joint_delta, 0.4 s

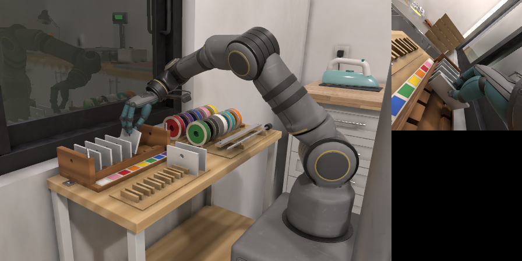R joints -26 35 -46 85 82 88 -114, 532 104 66, 11 33 -94, 18 92 35, 0, tips 13 31 104, 17 45 105, 3 44 105. Torso joints 424. Base. Camera -76 667 322, 55 -78 -30, -81 -58 2

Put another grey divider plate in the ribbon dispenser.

R544550525431504568475500t500512496i500494497m500495497 B500500500
